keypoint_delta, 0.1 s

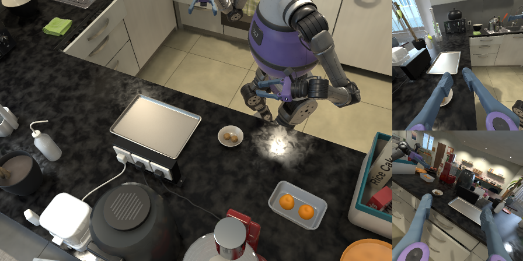R -63 939 1335, -8 7 -99, -99 -12 7, 100. L 155 976 866, -91 26 33, 30 -15 94, 22. Camera 1232, -8 81 57, 100 10 0

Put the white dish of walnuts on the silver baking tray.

R500500500 L485510512502533484506526482
